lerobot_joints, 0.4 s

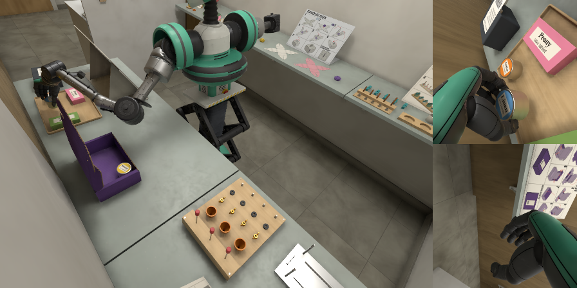R joints 16 90 -30 134 94 -21 -96, 438 -188 907, 80 12 -59, -25 95 -16, 44, tips 15 17 124, 21 76 125, 4 76 126, -13 77 121, -28 79 109. L joints -25 50 54 101 58 -67 -30, 357 658 898, 0 34 -94, -100 0 0, 45, tips 14 -17 124, 22 -79 125, 3 -76 126, -13 -70 121, -27 -72 109. Torso joints 238. Base. Camera -716 704 1574, 45 -51 -73, -66 -74 11
{"right_j1.pos": 16.4, "right_j2.pos": 89.5, "right_j3.pos": -30.0, "right_j4.pos": 133.7, "right_j5.pos": 93.6, "right_j6.pos": -20.9, "right_j7.pos": -96.3, "right_grip.pos": 46, "right_thumb_x.pos": 15.3, "right_thumb_y.pos": 17.1, "right_thumb_z.pos": 124.3, "right_index_x.pos": 20.8, "right_index_y.pos": 75.9, "right_index_z.pos": 125.4, "right_middle_x.pos": 3.6, "right_middle_y.pos": 76.3, "right_middle_z.pos": 125.5, "right_ring_x.pos": -12.5, "right_ring_y.pos": 76.9, "right_ring_z.pos": 121.4, "right_little_x.pos": -27.9, "right_little_y.pos": 78.6, "right_little_z.pos": 109.5, "left_j1.pos": -25.1, "left_j2.pos": 49.6, "left_j3.pos": 54.3, "left_j4.pos": 101.0, "left_j5.pos": 57.7, "left_j6.pos": -66.5, "left_j7.pos": -29.9, "left_grip.pos": 47, "left_thumb_x.pos": 14.5, "left_thumb_y.pos": -17.0, "left_thumb_z.pos": 124.2, "left_index_x.pos": 21.7, "left_index_y.pos": -79.0, "left_index_z.pos": 125.4, "left_middle_x.pos": 3.2, "left_middle_y.pos": -76.0, "left_middle_z.pos": 125.5, "left_ring_x.pos": -12.6, "left_ring_y.pos": -69.8, "left_ring_z.pos": 121.1, "left_little_x.pos": -27.4, "left_little_y.pos": -72.0, "left_little_z.pos": 109.0, "t1.pos": 237.8, "forward.pos": 0.0, "left.pos": 0.0, "turn_left.pos": 0.0}

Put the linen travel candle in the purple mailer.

{"right_j1.pos": 16.3, "right_j2.pos": 89.5, "right_j3.pos": -30.0, "right_j4.pos": 133.6, "right_j5.pos": 93.7, "right_j6.pos": -20.9, "right_j7.pos": -96.4, "right_grip.pos": 46, "right_thumb_x.pos": 15.2, "right_thumb_y.pos": 16.4, "right_thumb_z.pos": 124.2, "right_index_x.pos": 20.8, "right_index_y.pos": 75.3, "right_index_z.pos": 125.3, "right_middle_x.pos": 3.6, "right_middle_y.pos": 76.2, "right_middle_z.pos": 125.1, "right_ring_x.pos": -12.5, "right_ring_y.pos": 76.9, "right_ring_z.pos": 121.7, "right_little_x.pos": -27.7, "right_little_y.pos": 78.5, "right_little_z.pos": 109.3, "left_j1.pos": -33.2, "left_j2.pos": 34.5, "left_j3.pos": 73.7, "left_j4.pos": 117.7, "left_j5.pos": 63.2, "left_j6.pos": -78.7, "left_j7.pos": -36.5, "left_grip.pos": 32, "left_thumb_x.pos": 17.8, "left_thumb_y.pos": -54.1, "left_thumb_z.pos": 112.9, "left_index_x.pos": 20.5, "left_index_y.pos": -55.8, "left_index_z.pos": 120.3, "left_middle_x.pos": 3.9, "left_middle_y.pos": -62.5, "left_middle_z.pos": 122.1, "left_ring_x.pos": -12.7, "left_ring_y.pos": -69.7, "left_ring_z.pos": 121.2, "left_little_x.pos": -27.3, "left_little_y.pos": -71.9, "left_little_z.pos": 109.0, "t1.pos": 237.8, "forward.pos": -0.1, "left.pos": 0.0, "turn_left.pos": 0.0}
